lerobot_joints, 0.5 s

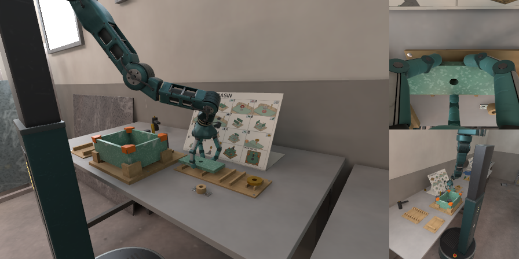R joints 51 24 50 34 -95 60, 365 -255 31, -2 0 -100, -40 -92 1, 68, tips 0 -31 150, 23 13 151, -61 35 152. Torso joints 830. Base. Camera -208 -868 383, 63 73 -26, 74 -66 -7
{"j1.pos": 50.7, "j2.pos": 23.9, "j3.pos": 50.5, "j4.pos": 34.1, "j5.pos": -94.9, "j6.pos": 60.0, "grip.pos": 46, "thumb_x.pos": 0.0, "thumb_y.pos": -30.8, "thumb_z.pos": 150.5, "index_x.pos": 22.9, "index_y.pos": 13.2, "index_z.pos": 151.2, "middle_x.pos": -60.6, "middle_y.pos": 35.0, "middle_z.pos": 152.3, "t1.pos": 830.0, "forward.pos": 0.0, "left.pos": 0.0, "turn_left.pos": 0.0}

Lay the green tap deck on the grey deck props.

{"j1.pos": 50.0, "j2.pos": 24.7, "j3.pos": 49.1, "j4.pos": 34.3, "j5.pos": -94.0, "j6.pos": 60.1, "grip.pos": 20, "thumb_x.pos": 0.0, "thumb_y.pos": 0.6, "thumb_z.pos": 136.2, "index_x.pos": -21.5, "index_y.pos": -9.9, "index_z.pos": 118.7, "middle_x.pos": 9.3, "middle_y.pos": -5.5, "middle_z.pos": 124.5, "t1.pos": 830.0, "forward.pos": 0.2, "left.pos": 0.0, "turn_left.pos": 0.0}
